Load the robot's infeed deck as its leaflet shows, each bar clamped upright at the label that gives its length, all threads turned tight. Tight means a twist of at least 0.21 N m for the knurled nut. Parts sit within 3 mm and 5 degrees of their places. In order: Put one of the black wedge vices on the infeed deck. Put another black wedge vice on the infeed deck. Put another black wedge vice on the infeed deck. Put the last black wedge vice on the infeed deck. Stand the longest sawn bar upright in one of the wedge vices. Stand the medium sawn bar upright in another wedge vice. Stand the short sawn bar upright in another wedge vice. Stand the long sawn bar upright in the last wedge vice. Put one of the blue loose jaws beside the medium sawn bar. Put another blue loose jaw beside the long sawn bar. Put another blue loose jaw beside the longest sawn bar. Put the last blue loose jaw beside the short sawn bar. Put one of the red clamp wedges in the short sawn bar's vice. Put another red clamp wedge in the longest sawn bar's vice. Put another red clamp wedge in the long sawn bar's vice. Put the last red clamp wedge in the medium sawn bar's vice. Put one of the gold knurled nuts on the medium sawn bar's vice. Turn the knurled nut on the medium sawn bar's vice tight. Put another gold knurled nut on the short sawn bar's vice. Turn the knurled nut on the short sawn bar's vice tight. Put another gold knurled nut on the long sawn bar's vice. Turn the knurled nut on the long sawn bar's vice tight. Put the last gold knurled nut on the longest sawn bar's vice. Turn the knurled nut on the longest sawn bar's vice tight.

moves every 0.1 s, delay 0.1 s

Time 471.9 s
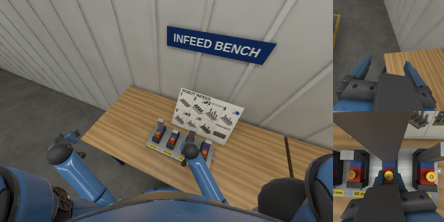C553 R533692329516587547595500469027e560650230 L367646321443560557568495573094e448652239

R501500499500548500500
R501500498500548501510
R500500498500542501508
R500500499500532500500
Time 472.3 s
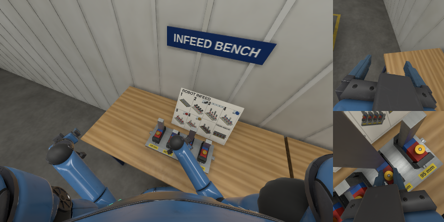C553 R535692328543587525551499414027e552652247 L367646321443560557568495573094e448652239

R499500500500513500500
R499499500500492500500
R499500500501473501500
R499500501501460501500
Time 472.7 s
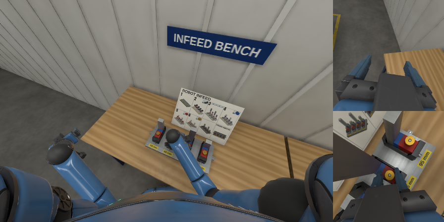C553 R534692328547587515532499405035e549652252 L367646321443560557568495573094e448652239

R499500501500454500500
R499500501500452500500
R499500502500453500500
R498499502501454500500
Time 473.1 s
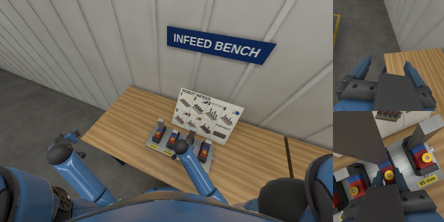C553 R534692329527587541583500445035e558652237 L367646321443560557568495573094e448652239

R497499501501457500500
R498500500500460500500
R498500499500461500500
R498500499501461500500
